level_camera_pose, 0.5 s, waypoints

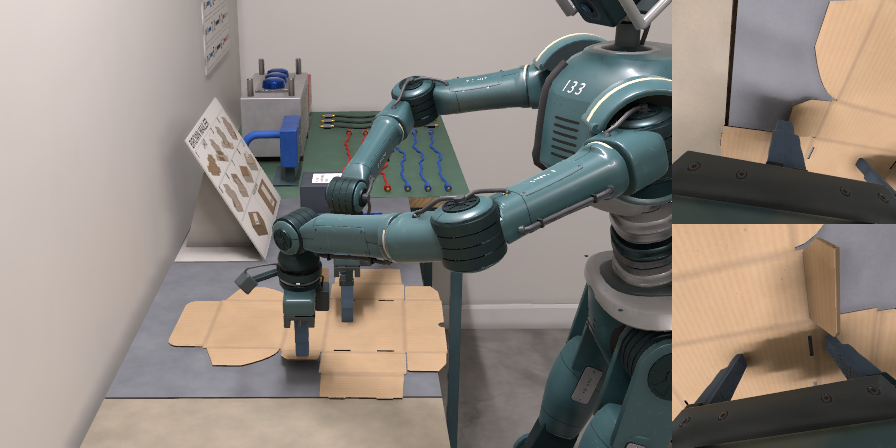R 9 712 1561, -1 100 0, 1 0 100, 105. L -65 681 1322, 0 99 13, 1 -13 99, 0. Base. Camera 727, -1 34 94, 100 2 0
R502678640499600500501500600105 L484670581500599513501487599000 B500500500

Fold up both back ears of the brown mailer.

R502678641500600500501500600105 L483671577499600509501491600000
